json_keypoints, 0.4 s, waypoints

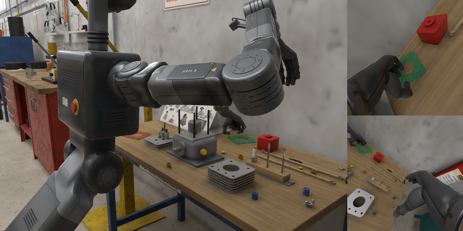R 408 -375 1112, 0 0 -100, 100 0 0, 96, tips 15 -12 123, 21 106 124, 4 106 125, -13 107 122, -28 104 102. L 703 27 787, 0 0 -100, -92 38 0, 23, tips 16 -20 106, 17 -74 108, 6 -43 74, -10 -40 66, -21 -39 60. Base. Camera -352 -892 1233, 58 78 -24, 80 -60 -1
{"right": {"points": [408.5, -375.0, 1232.5, 350.2, -375.0, 1112.7, 466.2, -374.9, 1112.3], "thumb": [15.0, -12.0, 123.1], "index": [21.1, 105.6, 124.2], "middle": [4.0, 106.3, 125.3], "ring": [-12.5, 106.7, 121.6], "little": [-28.1, 104.4, 102.2]}, "left": {"points": [702.8, 26.7, 907.1, 682.7, 35.2, 787.1, 722.5, 18.7, 787.1], "thumb": [16.4, -20.5, 106.3], "index": [16.5, -73.5, 107.5], "middle": [6.2, -43.5, 74.0], "ring": [-9.9, -40.3, 66.1], "little": [-21.5, -39.2, 60.0]}, "base": [0.0, 0.0, 0.000]}

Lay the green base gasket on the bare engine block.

{"right": {"points": [408.2, -375.0, 1232.7, 349.9, -374.9, 1112.9, 465.9, -374.8, 1112.6], "thumb": [14.9, -12.0, 123.1]}, "left": {"points": [703.5, 25.9, 876.0, 682.8, 34.4, 756.1, 722.7, 17.9, 755.9], "thumb": [16.4, -20.6, 106.0], "index": [15.9, -73.9, 107.7], "middle": [6.2, -43.5, 74.1], "ring": [-10.0, -40.3, 66.2], "little": [-21.2, -39.2, 60.1]}, "base": [0.0, -0.1, 0.000]}
